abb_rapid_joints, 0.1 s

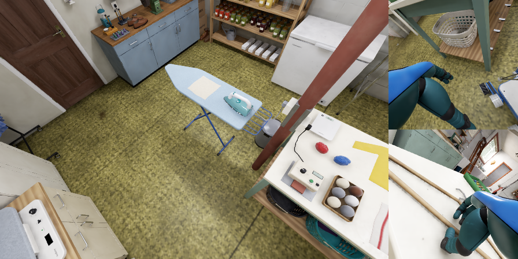R joints 38 28 -49 58 94 -42 -66, 604 -78 878, 7 16 -99, 36 92 17, 13, tips 17 27 105, 17 68 108, 6 44 74. L joints -56 21 -8 119 17 -41 12, 119 274 808, -26 -17 -95, -94 -17 29, 96, tips 15 12 123, 21 -106 124, 4 -106 125. Torso joints 799. Base. Camera 2329 -257 2067, 0 -52 -86, -99 13 -7
T_ROB_R: MoveAbsJ [38.2,28.2,-48.5,57.9,94.3,-42.4,-65.9], vmax, fine, tool0;
T_ROB_R: g_MoveTo 13.5;
T_ROB_R: Set_thumb [17.3,27.1,105.0];
T_ROB_R: Set_index [17.4,67.5,107.5];
T_ROB_R: Set_middle [5.7,43.7,74.0];
T_ROB_L: MoveAbsJ [-56.4,20.7,-7.6,119.4,16.7,-41.0,12.4], vmax, fine, tool0;
T_ROB_L: g_MoveTo 96.0;
T_ROB_L: Set_thumb [15.2,12.0,123.1];
T_ROB_L: Set_index [21.2,-105.7,124.2];
T_ROB_L: Set_middle [4.1,-106.2,125.3];
Set_torso [798.5];
Set_base [0.0,0.0,0.0];

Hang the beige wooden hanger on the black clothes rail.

T_ROB_R: MoveAbsJ [38.2,27.2,-48.0,55.8,95.4,-42.9,-68.4], vmax, fine, tool0;
T_ROB_R: g_MoveTo 7.4;
T_ROB_R: Set_thumb [17.6,30.9,106.1];
T_ROB_R: Set_index [17.4,62.6,107.5];
T_ROB_R: Set_middle [5.6,43.7,74.2];
T_ROB_L: MoveAbsJ [-56.2,20.6,-7.5,119.6,16.7,-41.4,12.5], vmax, fine, tool0;
T_ROB_L: Set_index [21.2,-105.6,124.3];
Set_base [-0.1,0.1,0.0];
